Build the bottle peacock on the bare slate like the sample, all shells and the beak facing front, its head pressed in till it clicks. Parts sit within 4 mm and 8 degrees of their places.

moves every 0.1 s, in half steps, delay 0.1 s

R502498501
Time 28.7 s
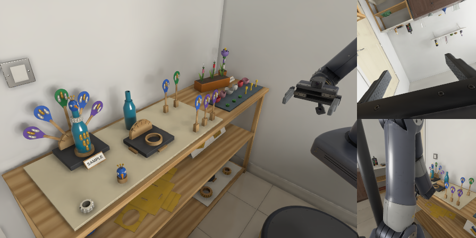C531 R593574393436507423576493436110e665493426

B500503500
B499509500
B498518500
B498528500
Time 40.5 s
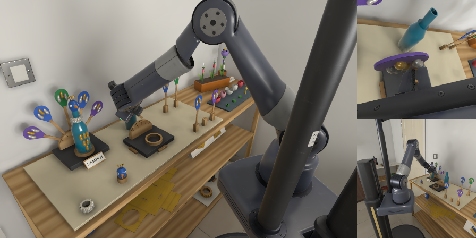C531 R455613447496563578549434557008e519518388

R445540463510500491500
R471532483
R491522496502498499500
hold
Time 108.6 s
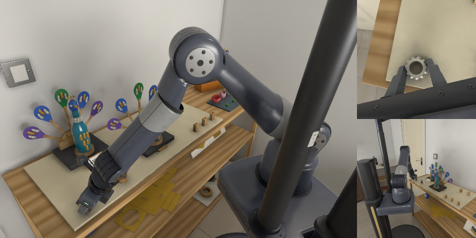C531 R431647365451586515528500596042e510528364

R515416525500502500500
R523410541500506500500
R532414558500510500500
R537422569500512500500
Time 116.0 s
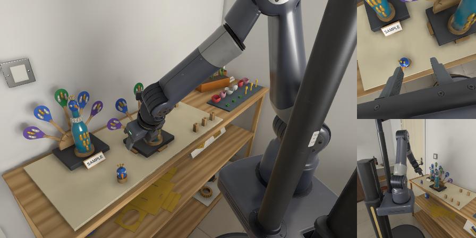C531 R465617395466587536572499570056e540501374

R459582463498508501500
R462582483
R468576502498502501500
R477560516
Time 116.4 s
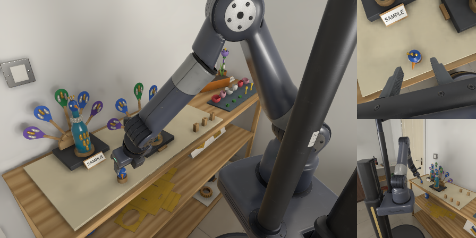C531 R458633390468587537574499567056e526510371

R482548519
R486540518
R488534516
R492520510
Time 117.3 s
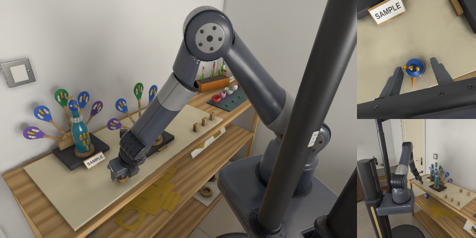C531 R453645395467587537574500567056e515521374

hold
hold
hold
R502498501500500500464
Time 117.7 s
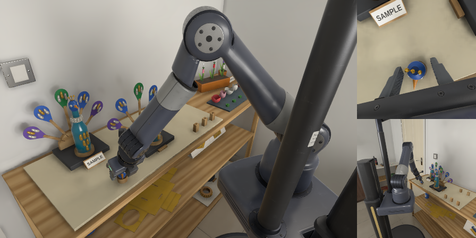C531 R452645396467587537574500567056e515521374

hold
hold
hold
hold
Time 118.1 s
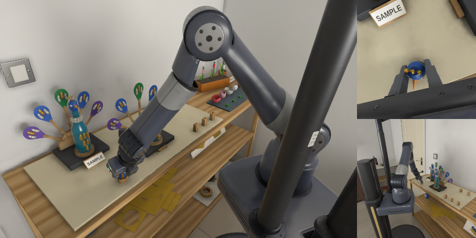C531 R452645396468587537574500567031e515521374

hold
R500486500
R500464500
R502438501
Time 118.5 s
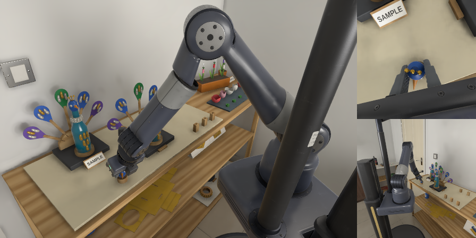C531 R452643396468587537574500567030e515520374

R506416507500498500500
R509404518500492500500
R515400533500486500500
R520404546500482500500
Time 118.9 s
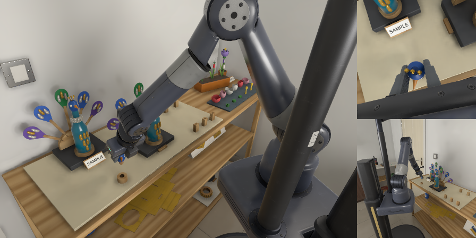C531 R453622399465587535570500571030e530507377

R525412557500480500500
R529418565502478499500
R530422569502478501500
R533426572502478499500
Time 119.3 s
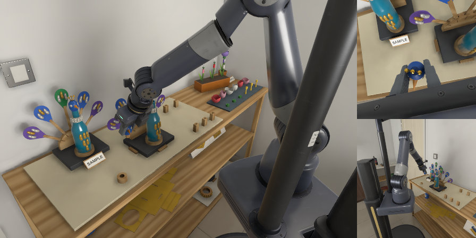C531 R458607411461587529560500580030e542500381

R536430575502478499500
R534434576500478500500
R537436579500478500500
R538442583502478499500
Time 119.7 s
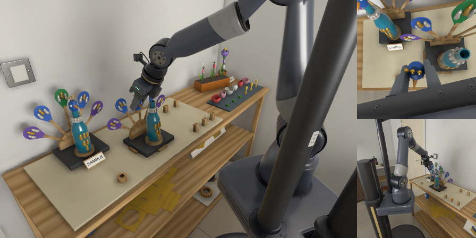C531 R466592427456587522547501589030e556495385

R541452584502478499500
R538474575502482499500
R530502558502488499500
R518526539502492499500
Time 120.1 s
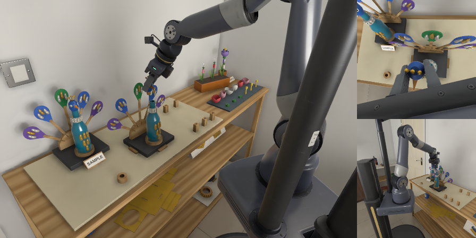C531 R474585444453587516533500595030e562494390

R509540518
R506534507500498500500
R504516501
hold
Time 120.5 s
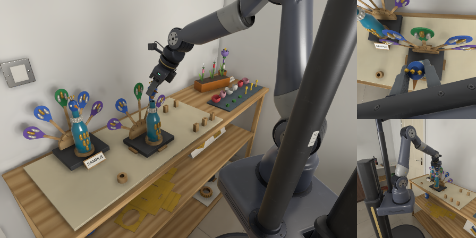C531 R475591447453587515531500595030e559496393

hold
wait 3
R502504499
R502508499
R502510499
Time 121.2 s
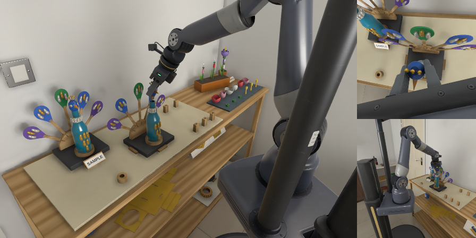C531 R475592447453587515531500595030e559496393

R502510499
R502512499
R502510499
R502510499
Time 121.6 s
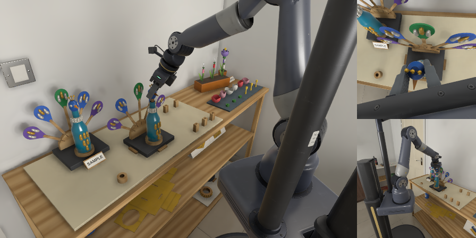C531 R475594447453587515531500595030e558496394

R502510499
R502512499
R502514499
R502514499
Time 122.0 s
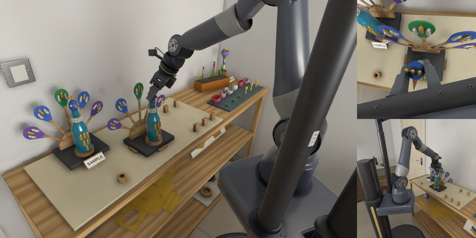C531 R475596447453587515531500595030e557497395

R504516499
R504520499
R502520499
R504518499
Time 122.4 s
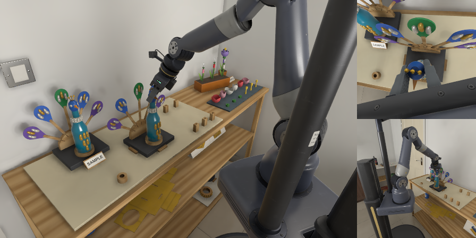C531 R475598447452587515531500595030e556497395

hold
R502516499
R502512499
R502506499
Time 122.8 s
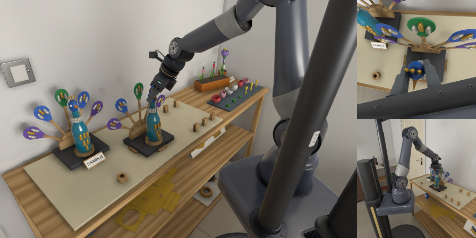C531 R475598447452587515531500595030e556497396

R504502499
R504500499
R504498499
hold
hold
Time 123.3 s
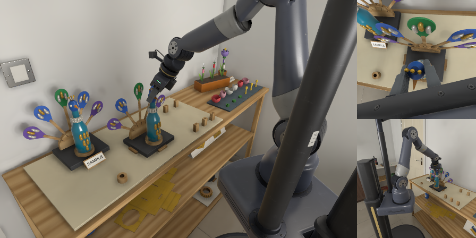C531 R475598447453587515531500595030e557497395

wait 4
R504498499500500500530
hold
hold
hold
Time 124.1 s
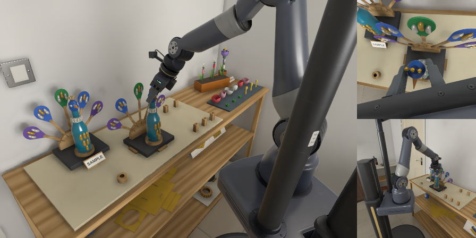C531 R475598447453587515531500595043e557497395

hold
hold
R504494499
R514478496
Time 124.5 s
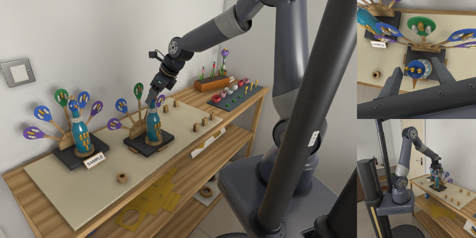C531 R475598447453587515531500595060e557497395

R525458493
R538434488
R544428486
R548438485
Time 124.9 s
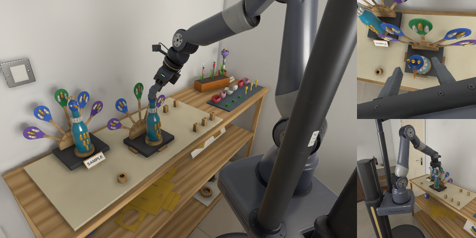C531 R481587445453587515531500595060e567493388

R549458483
R557476479
R562486475
R555486479
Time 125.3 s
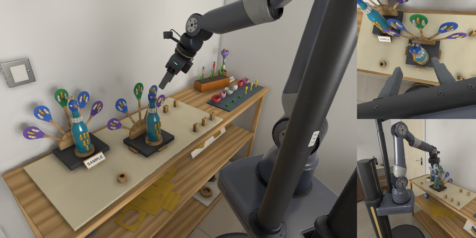C531 R492579441453587515531500595060e577491379

R538486486
R519492495
hold
hold
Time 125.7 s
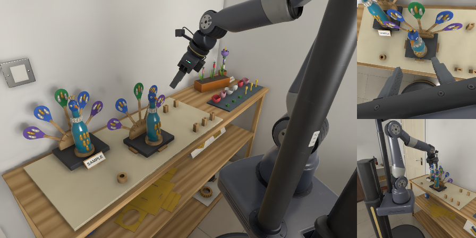C531 R499577438453587515531500595060e582491376

hold
hold
R500500500
hold
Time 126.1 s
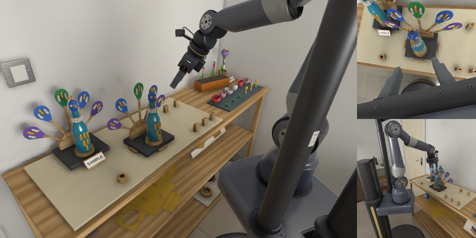C531 R499577438453587515531500595060e581491376

hold
hold
hold
hold
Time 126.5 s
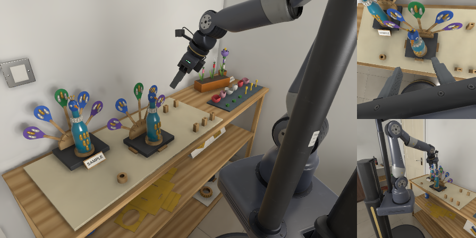C531 R499577438453587515531500595060e581491376

done
